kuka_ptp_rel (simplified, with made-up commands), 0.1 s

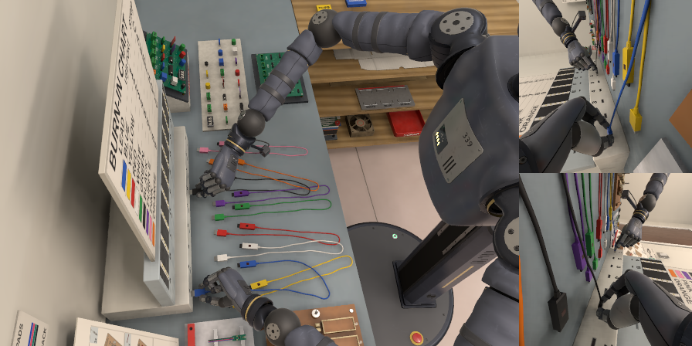R joints 62 40 -97 83 25 4 -19, 637 -91 42, 81 16 -56, -14 99 9, 4, tips 14 34 125, 16 59 127, 6 45 63, -10 43 56, -22 42 51. L joints 38 49 -67 93 8 -4 -14, 614 180 40, 85 2 -52, -10 99 -13, 3, tips 14 -34 125, 16 -60 126, 7 -45 63, -10 -43 56, -22 -42 51. Torso joints 720. Base. Camera 512 449 992, -3 -53 -85, -100 2 2

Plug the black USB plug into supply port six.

R: PTP_REL {A1 0.23, A2 -0.23, A3 -0.30, A4 -0.48, A5 0.06, A6 0.31, A7 0.18}
R: GRIP(0.0)
R: SET_index({index_x 0.1, index_y 1.0, index_z 0.3})
R: SET_ring({ring_x -0.1, ring_y 0.4, ring_z 1.0})
L: PTP_REL {A1 0.14, A2 -0.07, A3 -0.12, A4 -0.13, A5 0.05, A6 0.01, A7 0.01}
L: GRIP(0.0)
